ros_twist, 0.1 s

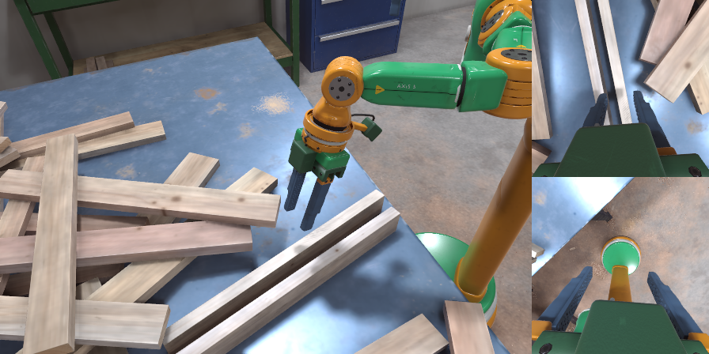R 277 33 306, 0 0 -100, 0 -100 0, 80. L 303 520 144, 18 23 -96, 83 -55 2, 37. Camera 140 910 631, 35 -63 -69, -90 -43 -6

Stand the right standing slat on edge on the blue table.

right_twist: {linear: {x: 0.002, y: 0.003, z: 0.000}, angular: {x: 0.00, y: 0.00, z: 0.00}}
right_gripper: {position: 0.080}
left_twist: {linear: {x: 0.018, y: 0.054, z: -0.101}, angular: {x: -0.04, y: 0.08, z: 0.29}}
left_gripper: {position: 0.037}
